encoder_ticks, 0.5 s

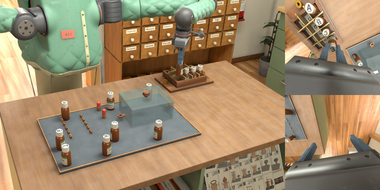R joints 0 110 10 106 112 -93 19, 598 -619 284, 0 0 -100, 0 -100 0, 110. L joints 95 69 -84 128 97 -97 -82, 591 327 144, 1 0 -100, 62 -78 1, 23. Torso joints 530. Base. Camera 1794 -728 861, -71 50 -50, 56 83 4
2043,3304,2166,3257,3326,990,2262,110,3132,2832,1094,3500,3154,943,1114,23,530,0,0,2048

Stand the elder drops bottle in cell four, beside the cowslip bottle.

2043,3304,2166,3257,3326,990,2262,110,3090,2838,1079,3509,3109,977,1112,0,530,0,0,2048
